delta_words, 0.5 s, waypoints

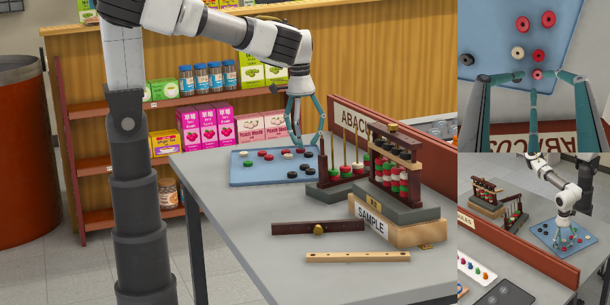R 174 582 2073, 0 100 -1, 33 1 94, 43, tips 0 -28 199, 24 14 199, -24 13 199. Base. Camera 1468, -2 28 96, 100 8 0

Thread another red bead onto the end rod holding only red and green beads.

R left 3 up 4 away 4 tipaway 0 close 1t500500500i500500500m500500500 B500500500
